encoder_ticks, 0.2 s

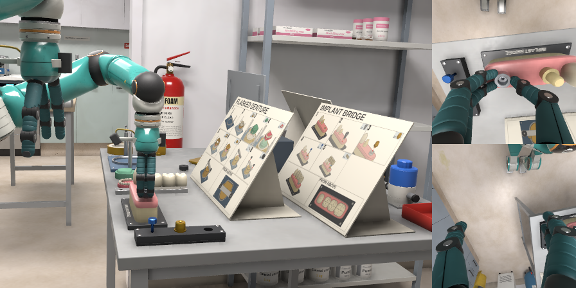R joints 157 83 -80 121 137 -104 -13, 323 -184 256, 0 0 -100, 0 100 0, 126, tips 0 -75 146, 12 74 147, -12 74 147. L joints 136 70 -94 111 -68 83 158, 468 157 82, 0 0 -100, -3 100 0, 20, tips 0 18 145, 12 -18 147, -12 -18 146. Torso joints 371. Base. Camera 527 -964 398, 9 98 -18, 100 -8 5
3837,2992,1136,3422,3601,868,1902,126,0,-75,146,12,74,147,-12,74,147,3600,2849,977,3315,1270,2990,3846,20,0,18,145,12,-18,147,-12,-18,146,371,0,0,2048

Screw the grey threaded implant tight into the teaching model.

3837,2992,1136,3422,3601,869,1902,126,0,-75,146,12,74,147,-12,74,147,3594,2848,983,3314,1266,2994,3637,5,0,10,142,12,-11,144,-12,-13,144,371,0,0,2048
